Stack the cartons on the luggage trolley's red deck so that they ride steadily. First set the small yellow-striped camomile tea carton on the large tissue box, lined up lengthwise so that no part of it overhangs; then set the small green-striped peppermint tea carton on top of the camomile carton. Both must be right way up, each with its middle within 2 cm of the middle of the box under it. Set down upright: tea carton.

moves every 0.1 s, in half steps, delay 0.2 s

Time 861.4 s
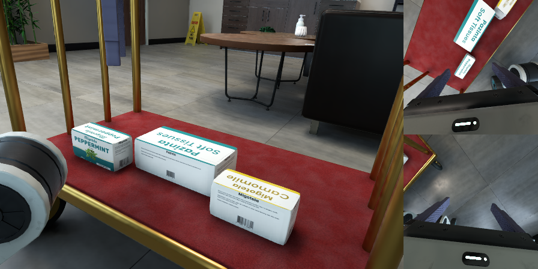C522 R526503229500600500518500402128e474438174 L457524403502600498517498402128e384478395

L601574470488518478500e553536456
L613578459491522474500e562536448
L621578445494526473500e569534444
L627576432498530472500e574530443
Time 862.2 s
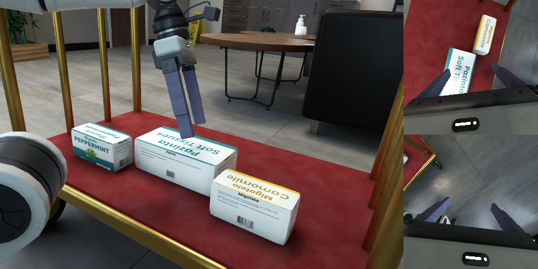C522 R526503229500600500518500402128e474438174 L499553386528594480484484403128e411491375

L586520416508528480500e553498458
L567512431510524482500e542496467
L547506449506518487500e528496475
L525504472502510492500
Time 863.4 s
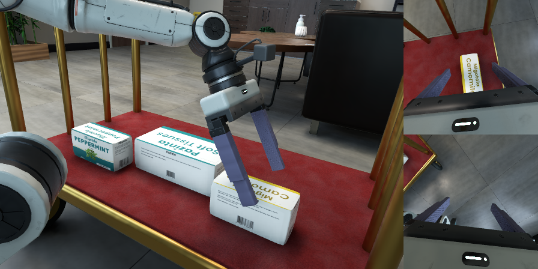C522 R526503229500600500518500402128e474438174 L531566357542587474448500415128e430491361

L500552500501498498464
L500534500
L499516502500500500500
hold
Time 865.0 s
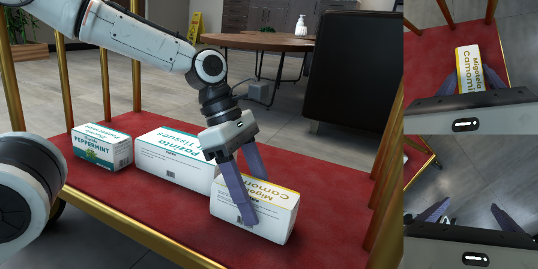C522 R526503229500600500518500402128e474438174 L531579357543587474448500415071e435489361

L500500500500500500497
hold
L500500500500500500497
hold
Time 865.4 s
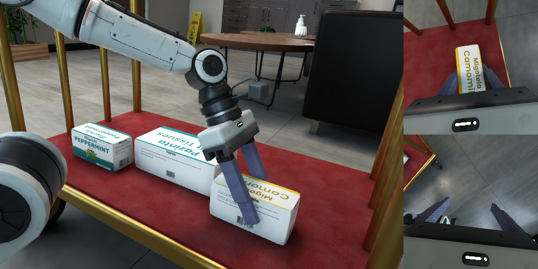C522 R526503229500600500518500402128e474438174 L531579357543587474448500415065e435489361

hold
hold
L500490500
L500470500
L500444500
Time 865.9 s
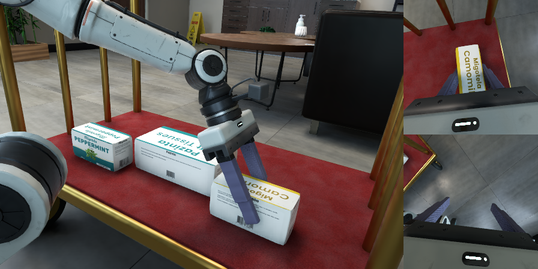C522 R526503229500600500518500402128e474438174 L531579357543587474448500415063e435489361

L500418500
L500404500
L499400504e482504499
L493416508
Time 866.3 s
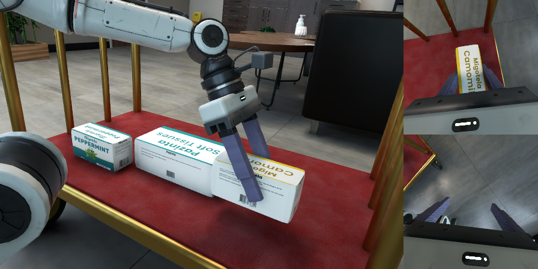C522 R526503229500600500518500402128e474438174 L531565357543587474448501415063e430491361

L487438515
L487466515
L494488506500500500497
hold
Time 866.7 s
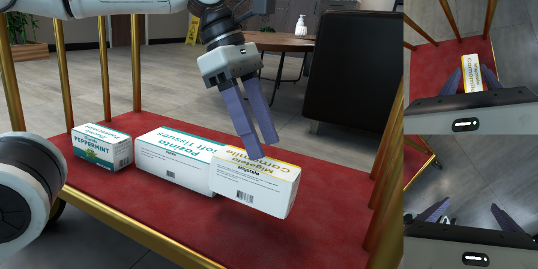C522 R526503229500600500518500402128e474438174 L529549359543587475448501415062e426492362

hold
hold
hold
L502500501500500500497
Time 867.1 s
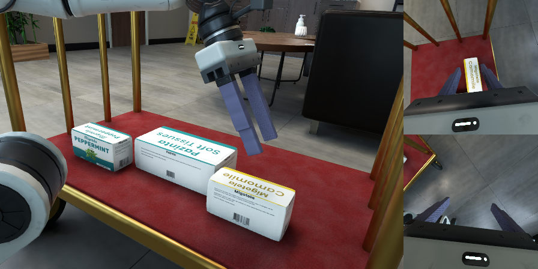C522 R526503229500600500518500402128e474438174 L528548360543587475448501415062e426492363

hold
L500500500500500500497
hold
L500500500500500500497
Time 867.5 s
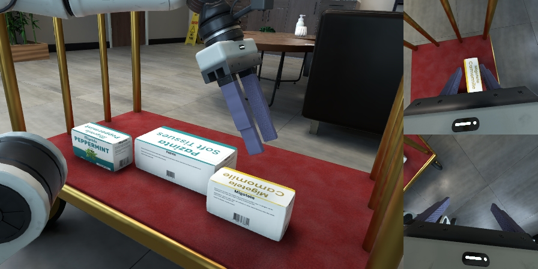C522 R526503229500600500518500402128e474438174 L529548360543587475448501415056e426492363

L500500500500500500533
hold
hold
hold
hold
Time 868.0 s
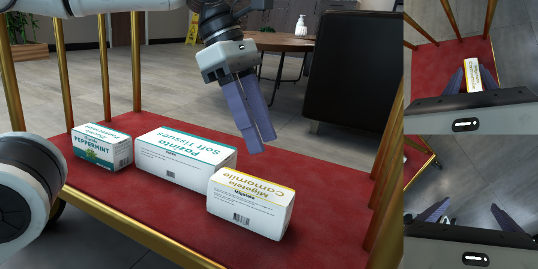C522 R526503229500600500518500402128e474438174 L529548360543587475448501415050e426492363

hold
hold
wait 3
L500514500503500505500
L498530499507500512500
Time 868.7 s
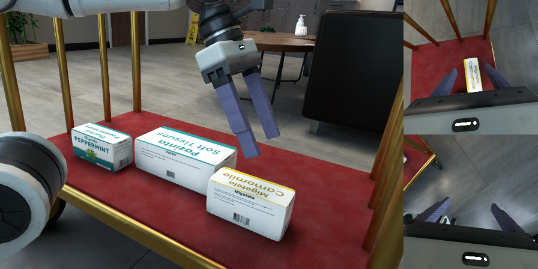C522 R526503229500600500518500402128e474438174 L529548360543587475448501415086e426492363

L498540499511500520500
L496544501515500527500
L493544502517500528500
L493542502517500528500
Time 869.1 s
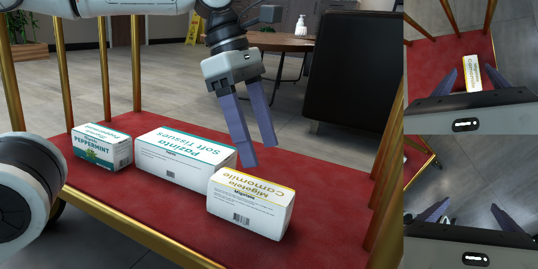C522 R526503229500600500518500402128e474438174 L528554360535591479448500415086e430491363

L495538503513500521500
L498530501507500511500
L498518499
hold
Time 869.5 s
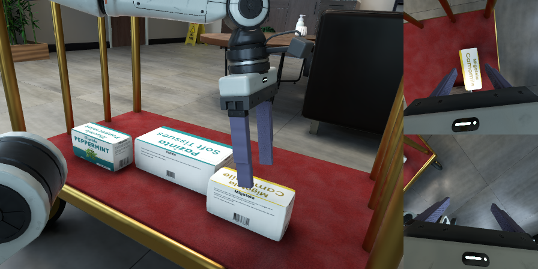C522 R526503229500600500518500402128e474438174 L527563360517598490448500415086e442486361

L502500501500500500500
hold
hold
L499520498500498500497
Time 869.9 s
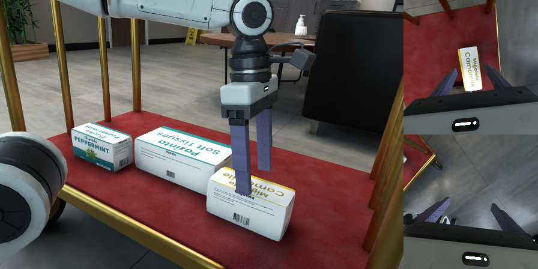C522 R526503229500600500518500402128e474438174 L527565360515598491448500415086e443486361

L498542499
L500556500
L500560500
L500550500500500500497
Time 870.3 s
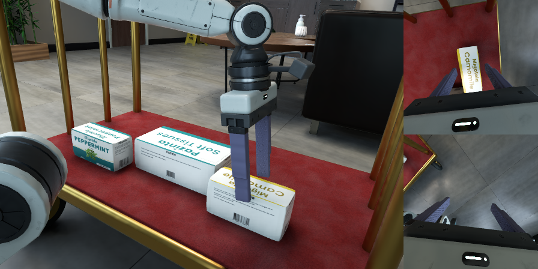C522 R526503229500600500518500402128e474438174 L527570360515599491449500414086e444485361

L500534500
L502514499501500498497
L500504500
L500500500500500500497
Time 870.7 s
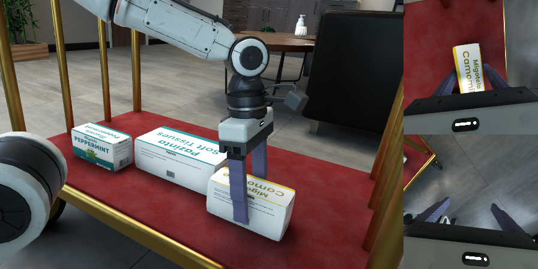C522 R526503229500600500518500402128e474438174 L527580360514599491449499414080e449482360

hold
L500500500500500500497
hold
L500500500500500500497
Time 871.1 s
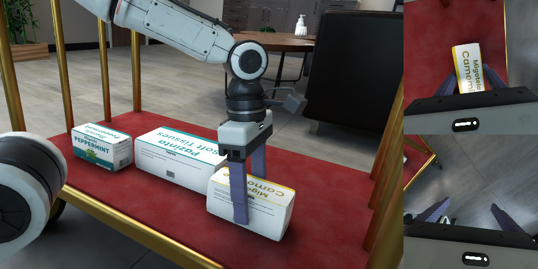C522 R526503229500600500518500402128e474438174 L527581360515598491449500414074e449482360

hold
L500500500500500500497
hold
L500500500500500500497
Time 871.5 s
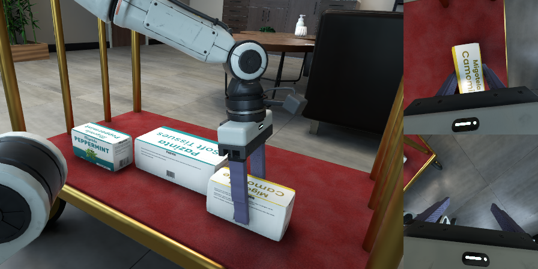C522 R526503229500600500518500402128e474438174 L527581360515598491449500414068e449482360

hold
hold
hold
L500486500
L500464500500500500497
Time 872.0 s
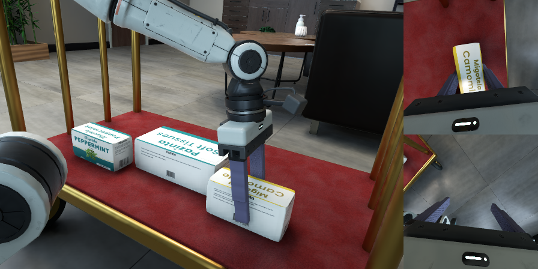C522 R526503229500600500518500402128e474438174 L527581360515598491449500414064e449482360

L502438501
L500412500
L498408501
L497426503
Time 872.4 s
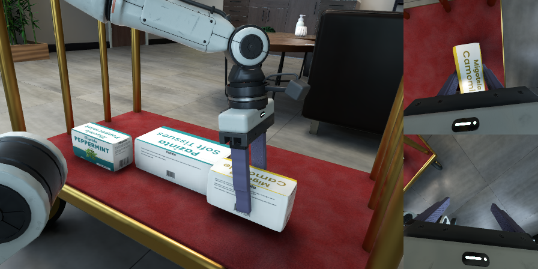C522 R526503229500600500518500402128e474438174 L527574360515598491449500414063e445485361

L497456503
L498482501
hold
hold
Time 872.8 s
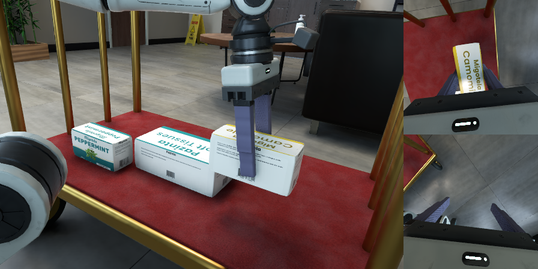C522 R526503229500600500518500402128e474438174 L527558361515598491449500414063e441486362

L489496515
L475492532
L459488550
L447484563e453514525
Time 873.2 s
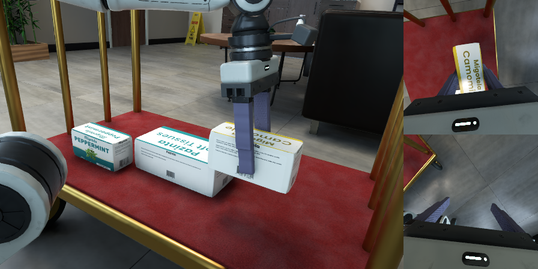C522 R526503229500600500518500402128e474438174 L525557362515598491449500414063e440487363

L440484572
L438484573
L437486575
L437490575
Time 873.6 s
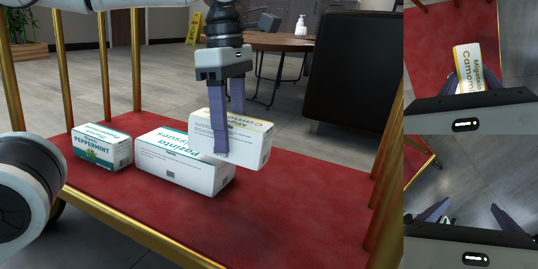C522 R526503229500600500518500402128e474438174 L516554373515598491449500414063e431490369

L438502573
L443514568
L458532550
L474544530
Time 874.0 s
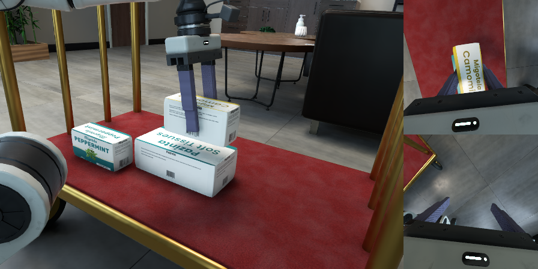C522 R526503229500600500518500402128e474438174 L501552392515598491449500414063e419490377

L490540514
L497526503
L501512498
hold
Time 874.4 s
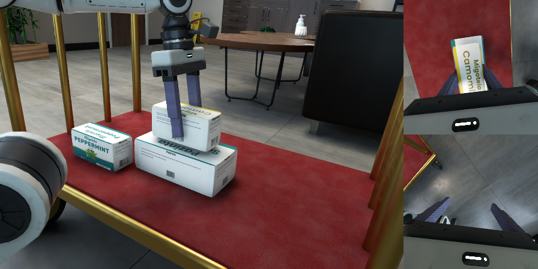C522 R526503229500600500518500402128e474438174 L495560399515598491449500414063e415489380

L500500500
hold
L500500500500500500523
hold
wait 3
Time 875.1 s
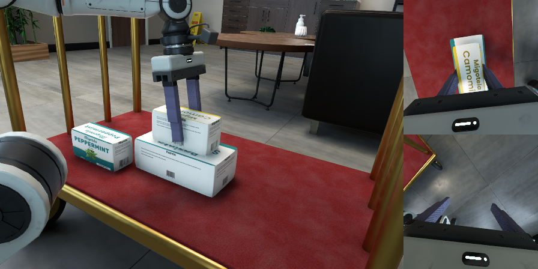C522 R526503229500600500518500402128e474438174 L495562399515598491449500414063e415489380

hold
hold
hold
L496482501
L490460505
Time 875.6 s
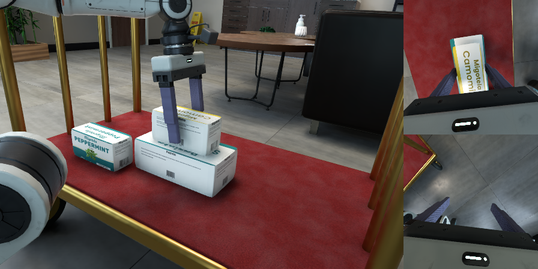C522 R526503229500600500518500402128e474438174 L495562399515598491449500414086e415489380

L478436510501500502500e485498508
L465424512503502505500
L445430517504502507500
L425448519503500509500
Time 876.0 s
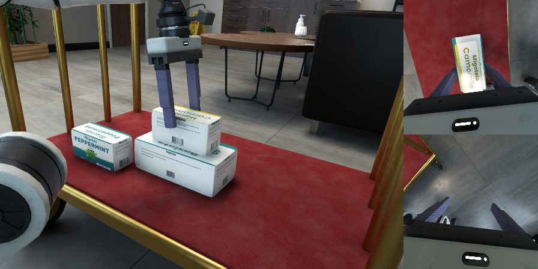C522 R526503229500600500518500402128e474438174 L493554400514599491449500414086e412489381

L411478519503500509500
L404508519505500510500
L405532517505500510500e428492488
L407544516503500509500e432490481
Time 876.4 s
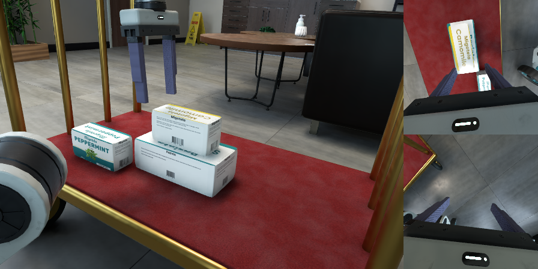C522 R526503229500600500518500402128e474438174 L475543405508600495448500415086e401488384

L412552515504500507500e436488483
L416554516504502507500e440486484
L423556514
L434556511503500505500
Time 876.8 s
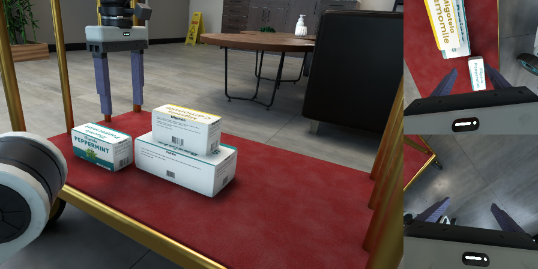C522 R526503229500600500518500402128e474438174 L455553409502600499448500415086e386485381

L456548507
L476536503
L489520501
hold
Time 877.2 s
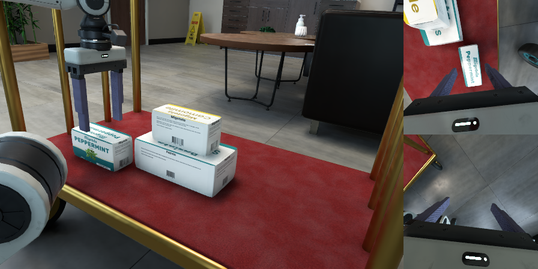C522 R526503229500600500518500402128e474438174 L443563411500600500447500415086e377483378

hold
hold
L502520501500500500497
L502540501
L502554501501500498500
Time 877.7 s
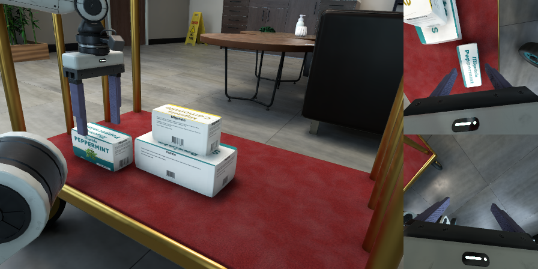C522 R526503229500600500518500402128e474438174 L442566411500600500448500415086e377483378

L500558500
L500548500501500498497
L501532502
L500516500500500500497
